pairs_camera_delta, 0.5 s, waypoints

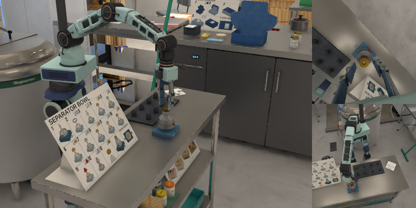R 47 -5 1723, 0 91 41, 54 34 -77, 60. Base. Camera 864, 0 -91 -41

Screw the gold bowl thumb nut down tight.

position x=-26 y=-83 z=-15 rotation rx=-0.1 ry=-0.1 rz=+0.3 grip=+30
